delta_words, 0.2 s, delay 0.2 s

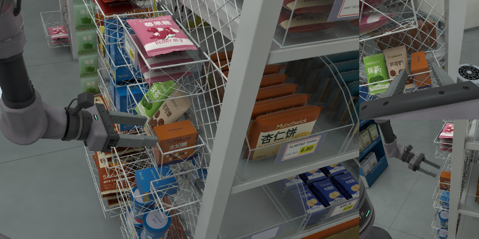R -24 594 644, 86 36 36, 39 0 -92, 62. Camera 1045, 6 65 76, 100 -9 0

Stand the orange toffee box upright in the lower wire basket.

R right 45 down 17 away 18 tipaway 1 tipright 3 close 5
